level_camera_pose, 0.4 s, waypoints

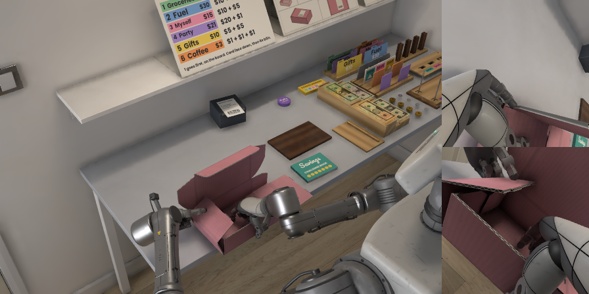R 47 1188 1035, -8 100 6, -74 -10 66, 54, tips 11 5 134, 16 105 134, 7 47 80, -11 44 71. L -104 1118 1047, 87 17 47, 43 -75 -51, 32, tips 13 -19 134, 17 -87 136, 7 -47 73, -11 -45 64. Base. Camera 1198, -2 63 77, 100 3 0
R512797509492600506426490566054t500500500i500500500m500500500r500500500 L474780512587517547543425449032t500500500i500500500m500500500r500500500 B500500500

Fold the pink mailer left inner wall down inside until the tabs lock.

R513802508500600501425499566040t501507500i505460499 L477781512574536556565439454035t499503500i499501500m500500502r500501502
